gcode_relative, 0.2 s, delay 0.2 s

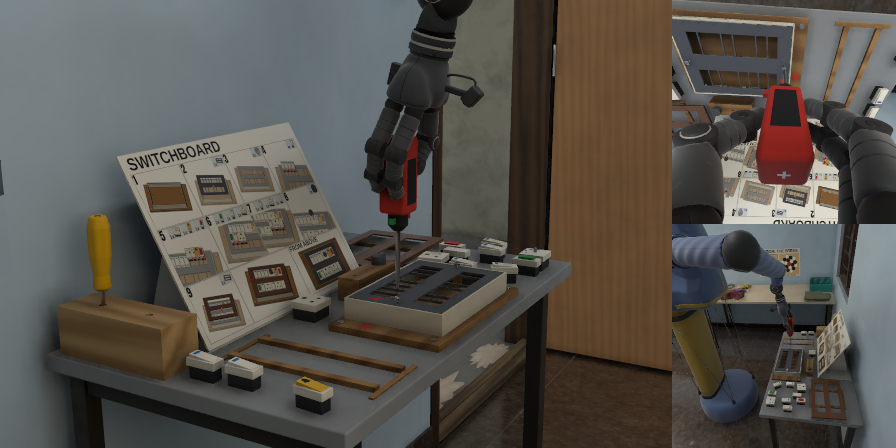R 649 -161 229, 26 -1 -97, 8 100 1, 35, tips 0 -29 176, 15 29 178, -15 29 178. Camera 137 995 467, 46 -86 -23, -88 -47 -2

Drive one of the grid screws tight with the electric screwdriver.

G91 G1 X0.6 Y-1.2 Z-1.4 A0.0 B0.0 C0.0 S20.6
